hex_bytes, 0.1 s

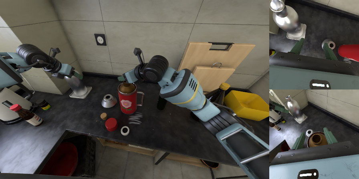R -49 276 402, -59 55 59, 71 0 70, 64. L -363 316 452, 11 83 54, 98 -1 -19, 66. Base. Head 3 43. Camera 570, 0 68 73, 100 0 0

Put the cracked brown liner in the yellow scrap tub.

8008008008008008006A48C770783287085E77E6C6800800800800800
